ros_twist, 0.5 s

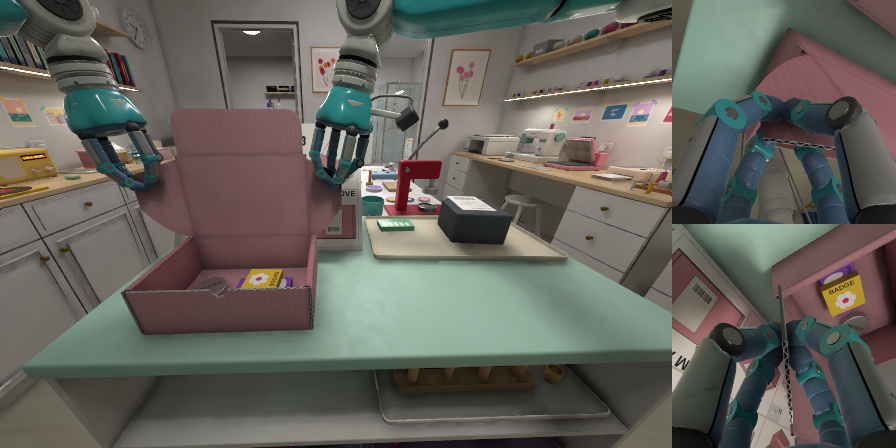R 518 -104 183, 4 20 -98, -6 98 20, 3, tips 0 -7 123, 8 0 123, 0 9 122, -7 0 122. L 577 188 179, -4 -19 -98, 88 -46 5, 2, tips 0 8 122, 8 0 122, 0 -8 122, -8 0 122. Base. Head -14 24. Camera 166 -22 266, 89 -22 -41, -24 -97 0

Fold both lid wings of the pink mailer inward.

right_twist: {linear: {x: -0.021, y: 0.028, z: 0.000}, angular: {x: 0.02, y: 0.14, z: -0.68}}
right_gripper: {position: 0.000}
right_thumb: {thumb_x: 0.000, thumb_y: 0.000, thumb_z: 0.000}
right_index: {index_x: -0.001, index_y: -0.002, index_z: -0.001}
right_middle: {middle_x: -0.002, middle_y: 0.000, middle_z: 0.000}
right_ring: {ring_x: 0.000, ring_y: -0.002, ring_z: 0.001}
left_twist: {linear: {x: -0.030, y: -0.016, z: 0.001}, angular: {x: 0.03, y: 0.14, z: 0.69}}
left_gripper: {position: 0.000}
left_thumb: {thumb_x: 0.000, thumb_y: 0.000, thumb_z: 0.000}
left_index: {index_x: 0.000, index_y: 0.000, index_z: 0.000}
left_middle: {middle_x: 0.000, middle_y: 0.000, middle_z: 0.000}
left_ring: {ring_x: 0.000, ring_y: 0.000, ring_z: 0.000}
cmd_vel: {linear: {x: 0.000, y: 0.000}, angular: {z: 0.000}}
head: {pan: 0.00, tilt: 0.00}
